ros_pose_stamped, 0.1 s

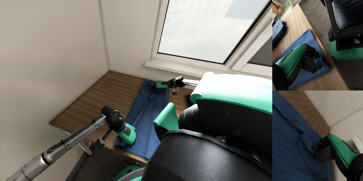R 333 -634 820, 26 -12 -96, 89 41 19, 21, tips 15 29 124, 21 65 125, 4 65 125, -13 65 122, -28 67 110. L 235 -174 814, 20 9 -98, 88 41 22, 21, tips 15 -29 124, 21 -64 125, 4 -65 125, -13 -65 122, -28 -67 109. Base. Head -48 38. Camera 98 -64 1337, 47 -58 -66, -74 -67 7
right_pose: {position: {x: 0.3331, y: -0.6344, z: 0.8201}, orientation: {x: 0.542, y: 0.828, z: 0.023, w: 0.144}}
right_gripper: {position: 0.0207}
right_thumb: {thumb_x: 0.0147, thumb_y: 0.0289, thumb_z: 0.1245}
right_index: {index_x: 0.0207, index_y: 0.0645, index_z: 0.1255}
right_middle: {middle_x: 0.0039, middle_y: 0.0648, middle_z: 0.1254}
right_ring: {ring_x: -0.0128, ring_y: 0.0650, ring_z: 0.1216}
right_little: {little_x: -0.0280, little_y: 0.0669, little_z: 0.1095}
left_pose: {position: {x: 0.2351, y: -0.1744, z: 0.8145}, orientation: {x: 0.534, y: 0.838, z: 0.092, w: 0.059}}
left_gripper: {position: 0.0208}
left_thumb: {thumb_x: 0.0146, thumb_y: -0.0287, thumb_z: 0.1243}
left_index: {index_x: 0.0209, index_y: -0.0644, index_z: 0.1250}
left_middle: {middle_x: 0.0038, middle_y: -0.0646, middle_z: 0.1252}
left_ring: {ring_x: -0.0129, ring_y: -0.0650, ring_z: 0.1217}
left_little: {little_x: -0.0277, little_y: -0.0669, little_z: 0.1094}
base: {forward: 0.0000, left: 0.0000, turn_left: 0.000}
head: {pan: -0.836, tilt: 0.663}

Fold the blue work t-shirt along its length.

right_pose: {position: {x: 0.3304, y: -0.6353, z: 0.8201}, orientation: {x: 0.541, y: 0.831, z: 0.005, w: 0.129}}
right_gripper: {position: 0.0276}
right_thumb: {thumb_x: 0.0147, thumb_y: 0.0256, thumb_z: 0.1245}
right_index: {index_x: 0.0207, index_y: 0.0678, index_z: 0.1255}
right_middle: {middle_x: 0.0039, middle_y: 0.0680, middle_z: 0.1254}
right_ring: {ring_x: -0.0128, ring_y: 0.0683, ring_z: 0.1216}
right_little: {little_x: -0.0280, little_y: 0.0707, little_z: 0.1095}
left_pose: {position: {x: 0.2319, y: -0.1759, z: 0.8133}, orientation: {x: 0.535, y: 0.840, z: 0.075, w: 0.047}}
left_gripper: {position: 0.0281}
left_thumb: {thumb_x: 0.0147, thumb_y: -0.0260, thumb_z: 0.1242}
left_index: {index_x: 0.0209, index_y: -0.0672, index_z: 0.1250}
left_middle: {middle_x: 0.0038, middle_y: -0.0672, middle_z: 0.1252}
left_ring: {ring_x: -0.0129, ring_y: -0.0676, ring_z: 0.1217}
left_little: {little_x: -0.0277, little_y: -0.0712, little_z: 0.1094}
base: {forward: 0.0001, left: 0.0002, turn_left: 0.000}
head: {pan: -0.835, tilt: 0.663}
